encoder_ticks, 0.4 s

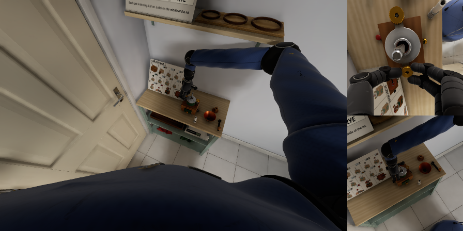R joints 82 17 -107 80 -70 -4 4, 810 -10 138, -1 1 -100, -86 51 1, 14, tips 0 -18 157, 15 21 159, -15 17 159. Torso joints 931. Base. Camera 128 4 931, 51 7 -86, 13 -99 0
2980,2237,834,2960,1256,1999,2096,14,0,-18,157,15,21,159,-15,17,159,931,0,0,2048

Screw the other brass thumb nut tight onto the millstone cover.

2937,2251,910,2955,1207,1949,2561,0,0,-12,155,15,15,157,-15,11,157,930,0,0,2048
